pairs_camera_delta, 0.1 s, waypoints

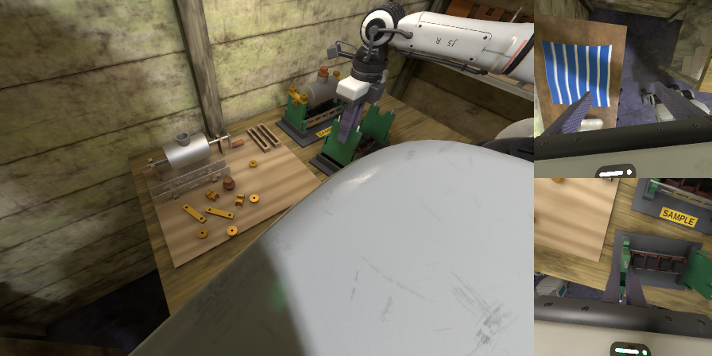R 212 -114 603, 0 65 76, 76 -50 42, 11. L -561 217 123, 0 64 77, 69 -55 46, 128. Base. Head -46 50. Camera 528, 0 -64 -77

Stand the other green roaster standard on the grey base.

R: position x=+1 y=+4 z=+5 grip=-11 | L: position x=+0 y=+0 z=+1 | base forward=+0 left=+0 turn_left=+0.0 | head pan=+0.3 tilt=-0.1
